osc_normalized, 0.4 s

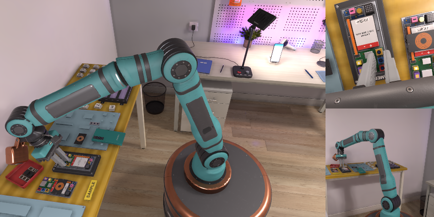R 601 390 44, -36 -7 -93, -19 98 0, 15. Camera 63 769 809, 24 -70 -67, -95 -32 0

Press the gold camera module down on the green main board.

[-0.068, -0.003, -0.012, 0.075, -0.427, 0.012, 1.00]
